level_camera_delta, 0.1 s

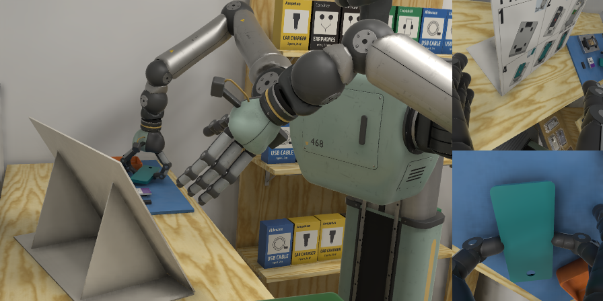R -215 471 1590, -11 99 10, -97 -13 20, 47, tips 0 -33 129, 23 78 145, 0 32 132, -23 78 145. L -25 224 882, -68 63 38, 11 -43 90, 126, tips 0 76 145, 23 -74 147, 0 -74 147, -23 -74 147. Base. Camera 493, 1 23 97, 100 -5 0

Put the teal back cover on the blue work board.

R501509500500500499485t500506498i500500500m500488496r500500500 L500500500 B500500500
